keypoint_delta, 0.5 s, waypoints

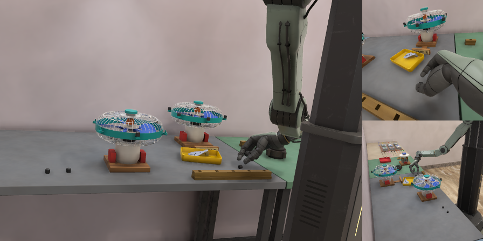R 304 423 1499, -62 73 -30, -38 6 92, 13, tips 20 33 149, 20 79 150, 8 52 90, -13 48 80. Base. Camera 466, 2 20 98, 99 -12 0

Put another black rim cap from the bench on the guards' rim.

R500506501500498495498497494t500500500i500500500m500500500r500499500 B500500500
